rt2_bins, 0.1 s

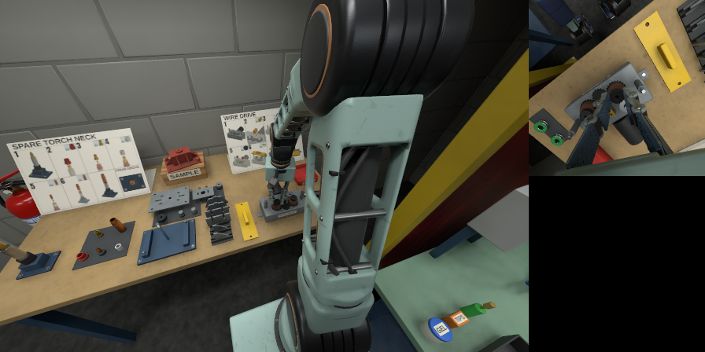R 411 -68 950, 0 0 -100, 33 94 0, 25. Base. Camera 0 111 1477, 71 -22 -67, -29 -96 0

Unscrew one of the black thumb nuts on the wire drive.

0 128 128 128 128 128 128 182 128 128 128
